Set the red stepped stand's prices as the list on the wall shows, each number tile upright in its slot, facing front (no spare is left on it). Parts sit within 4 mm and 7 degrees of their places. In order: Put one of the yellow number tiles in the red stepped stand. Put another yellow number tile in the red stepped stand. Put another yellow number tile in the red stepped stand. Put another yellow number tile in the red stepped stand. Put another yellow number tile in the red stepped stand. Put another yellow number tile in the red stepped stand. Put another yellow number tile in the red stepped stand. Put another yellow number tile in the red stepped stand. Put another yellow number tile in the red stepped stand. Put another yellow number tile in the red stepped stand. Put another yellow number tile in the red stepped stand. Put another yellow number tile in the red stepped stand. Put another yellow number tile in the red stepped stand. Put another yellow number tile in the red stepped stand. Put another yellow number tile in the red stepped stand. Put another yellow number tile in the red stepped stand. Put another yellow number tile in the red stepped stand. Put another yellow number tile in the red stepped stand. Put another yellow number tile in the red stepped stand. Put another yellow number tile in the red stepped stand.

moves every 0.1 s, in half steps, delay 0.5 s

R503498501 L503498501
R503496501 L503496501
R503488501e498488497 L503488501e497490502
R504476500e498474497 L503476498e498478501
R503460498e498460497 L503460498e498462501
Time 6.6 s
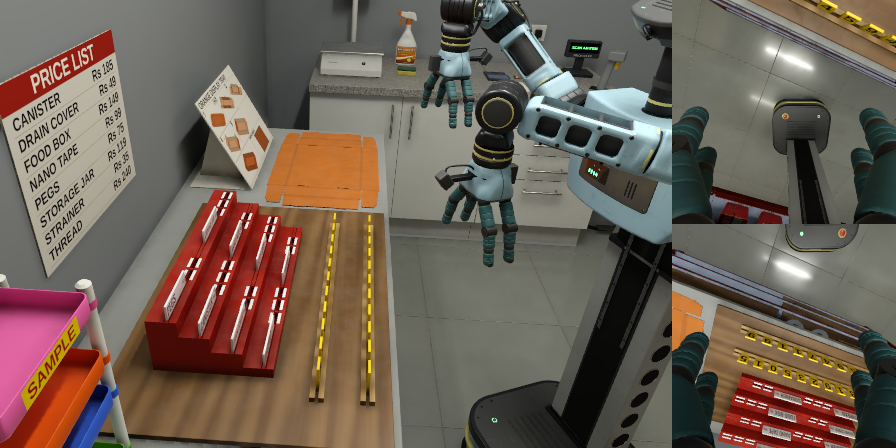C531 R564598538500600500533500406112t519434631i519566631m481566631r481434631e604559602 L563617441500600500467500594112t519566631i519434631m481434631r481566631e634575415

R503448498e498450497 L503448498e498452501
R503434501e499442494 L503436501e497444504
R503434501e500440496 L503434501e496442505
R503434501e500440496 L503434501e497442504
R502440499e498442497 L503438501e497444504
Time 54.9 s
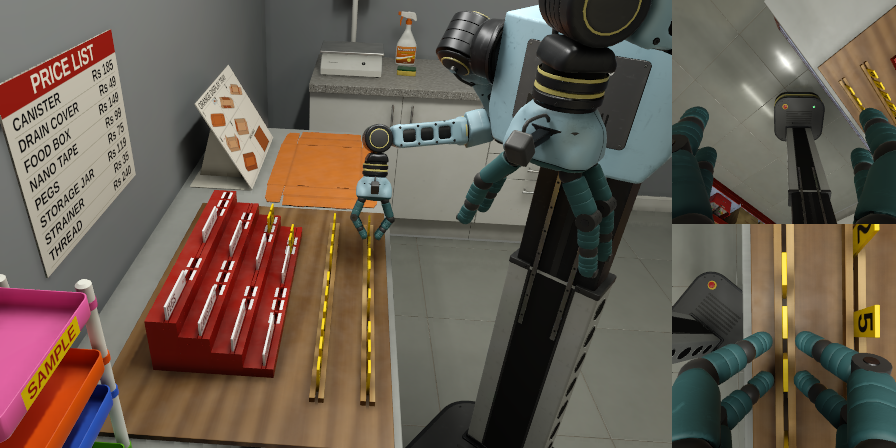C531 R527669523498592461400500505017t519484631i519517631m481516631r481483631e603604548 L553570368500600500427500568112t519566631i519434631m481434631r481566631e627527379

R498534501i500495500m500495500r500504500
R500522500t500505500i500495500m500495500r500504500
Rt500505500i500495500m500495500r500504500
Ri500495500m500495500r500504500
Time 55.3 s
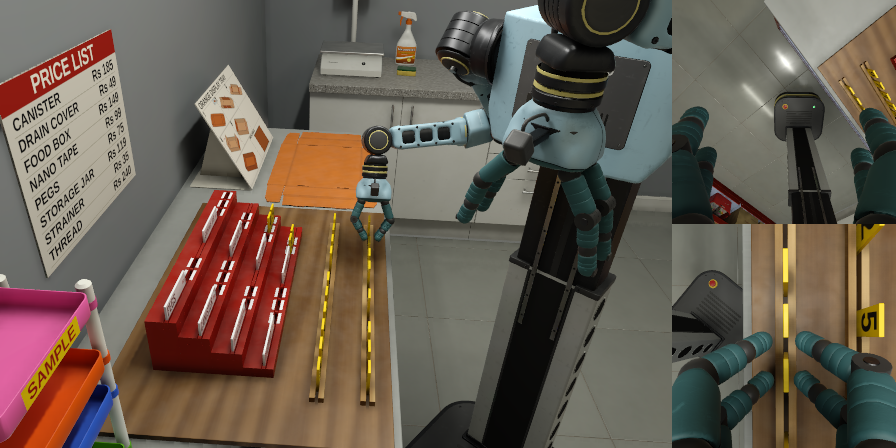C531 R527670523498592461400500505016t519484631i519516631m481516631r481483631e603604548 L553570368500600500427500568112t519566631i519434631m481434631r481566631e627527379

Rt500505500i500495500m500495500r500505500
Rt500503499i500495498m500494497r500505498
Rt500512493i500481489m500479488r500520489
Rt500515490i500475484m500474483r500526484
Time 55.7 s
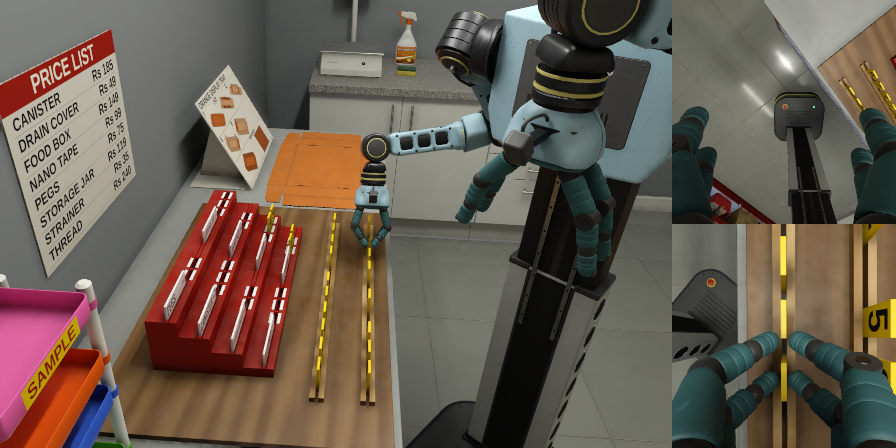C531 R526674523499592461400500505004t519490631i519511631m481510631r481488631e602606548 L552570368500600500427500568112t519566631i519434631m481434631r481566631e627527379

Rt500509495i500485492m500484491r500516492
R501494502t500501499i500496498m500494497r500506497
R503476501t500499500i500500499m500497498r500503498
R498454501t500499500m500496498
R480430502r500504499
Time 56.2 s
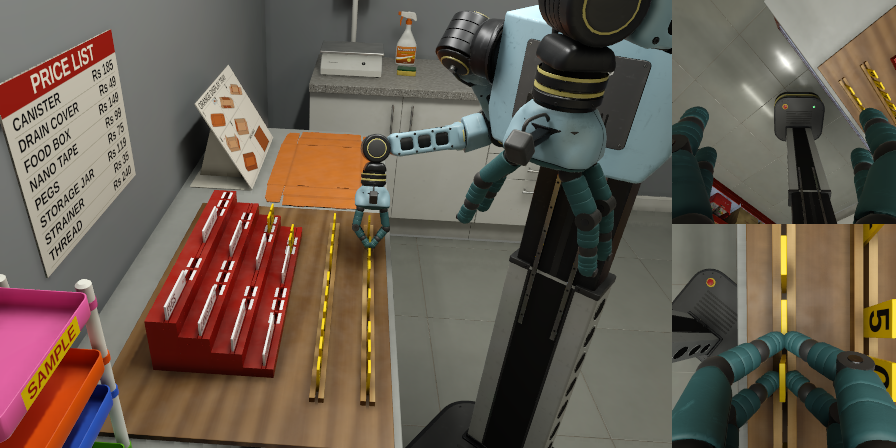C531 R526675523498592461400500505000t519494630i519506631m481507631r481491631e602606548 L553570368500600500427500568112t519566631i519434631m481434631r481566631e627527379

R457418501
R422430500t500506497i500491495m500488494r500512495
R396452498t500518490i500474483m500471481r500529482e398544522
R375474498t500521487i500469477m500466475r500534476e376548516
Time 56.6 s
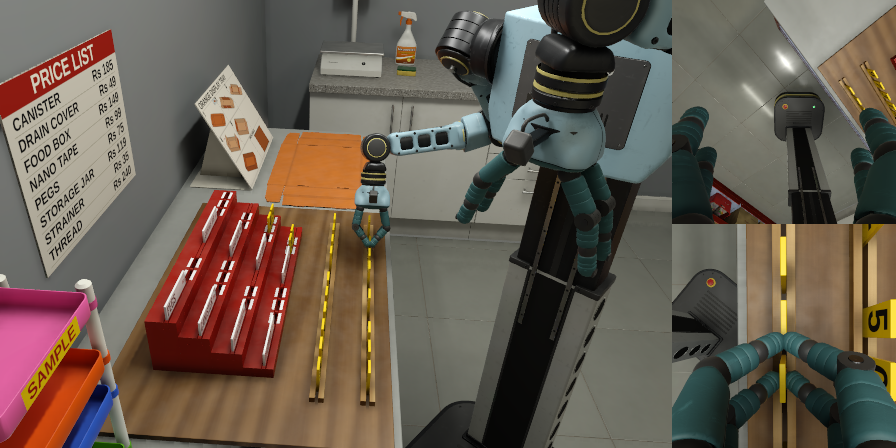C531 R526673523498592461400500505000t519493630i519506630m481507631r481490631e602605548 L552570368500600500427500568112t519566631i519434631m481434631r481566631e627527379

R368484500t500514492i500478486m500474484r500526484e367540512
R367488498t500507496i500487493m500482491r500517491
R367488498499502503500t500500499i500497498m500492496r500508496
R368488497t500497501i500502501m500497499r500503499
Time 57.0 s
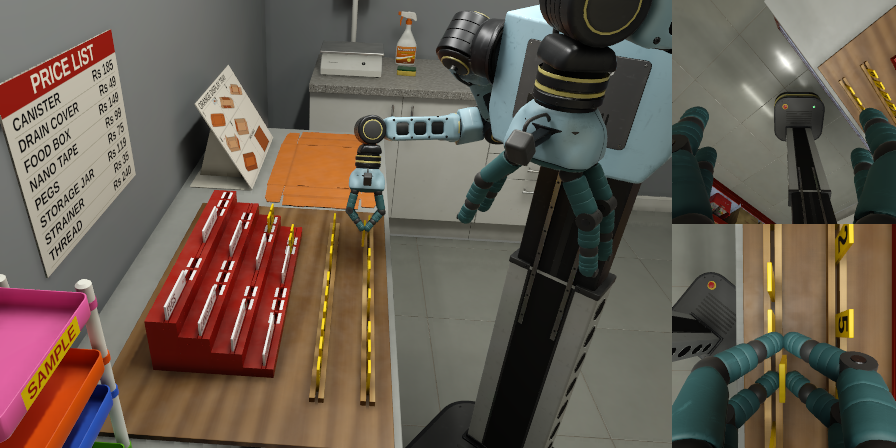C531 R521662523498592461400500505000t519493630i519506629m481507631r481490631e597606552 L553570368500600500427500568112t519566631i519434631m481434631r481566631e627527379

R369488499t500497501
R371490498
R378494499t500505498i500493496m500488494r500512495
R406508499t500517490i500475483m500471481r500529482
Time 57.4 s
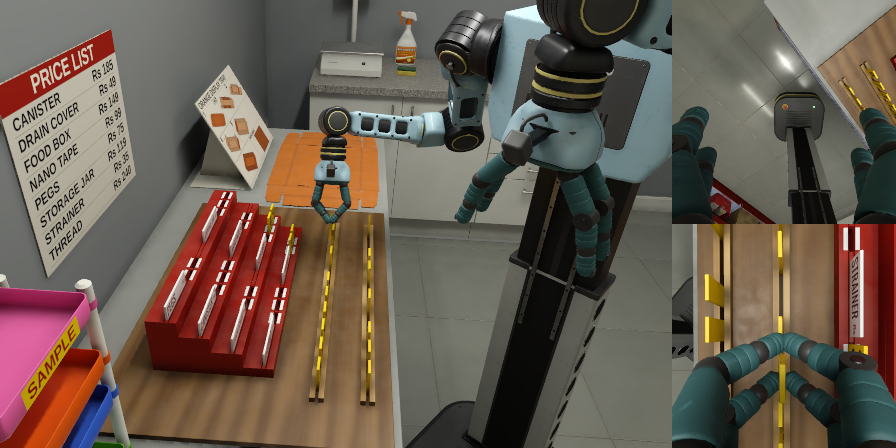C531 R500659523499592461400501505000t519495629i519505629m481506630r481491630e576613554 L552570368500600500427500568112t519566631i519434631m481434631r481566631e627527379

R438520500t500527481i500464468m500459465r500541466
R470520500t500521486i500470476m500464472r500536473
Rt500514491i500478484m500471480r500529481
R500504500t500508496i500486491m500479488r500522488
